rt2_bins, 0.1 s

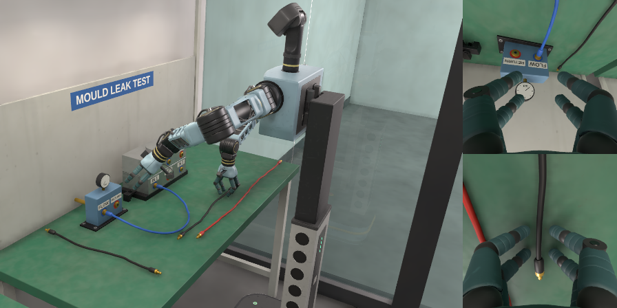R 297 -30 14, 0 0 -100, 100 0 0, 24, tips 19 -20 130, 19 20 130, -19 20 130, -19 -21 130. L 456 421 207, 60 22 -77, -28 96 5, 45, tips 18 31 131, 19 -31 131, -19 -31 131, -19 30 131. Base. Camera -483 1637 948, 39 -84 -38, -90 -44 7

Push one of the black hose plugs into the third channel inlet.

0 128 128 128 128 128 128 212 128 130 128 128 126 128 128 126 128 128 130 128 128 128 128 128 128 128 152 128 128 128 128 128 128 128 128 128 128 128 128 128 128 128
